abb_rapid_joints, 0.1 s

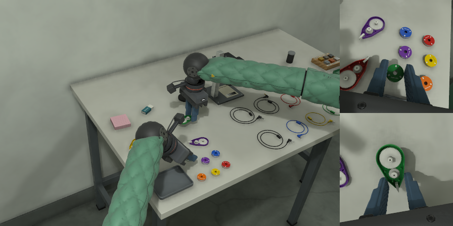R joints 85 17 -89 50 -93 86 129, 1049 -131 39, 1 0 -100, 99 -11 0, 26. L joints 67 32 -69 85 102 -63 132, 886 10 50, 0 -71 -70, -100 0 0, 27. Torso joints 548. Camera 265 591 873, 62 -49 -62, -60 -80 4
T_ROB_R: MoveAbsJ [85.1,17.4,-89.3,49.9,-93.5,85.5,128.8], vmax, fine, tool0;
T_ROB_R: g_MoveTo 26.5;
T_ROB_L: MoveAbsJ [67.2,32.3,-68.8,84.7,101.9,-63.2,131.7], vmax, fine, tool0;
T_ROB_L: g_MoveTo 27.0;
Set_torso [547.7];

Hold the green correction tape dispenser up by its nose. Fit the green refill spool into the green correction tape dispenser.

T_ROB_R: MoveAbsJ [86.2,18.3,-89.1,55.1,-93.3,86.8,132.3], vmax, fine, tool0;
T_ROB_R: g_MoveTo 14.9;
T_ROB_L: MoveAbsJ [68.9,34.3,-68.7,86.5,103.1,-64.3,132.8], vmax, fine, tool0;
T_ROB_L: g_MoveTo 22.7;
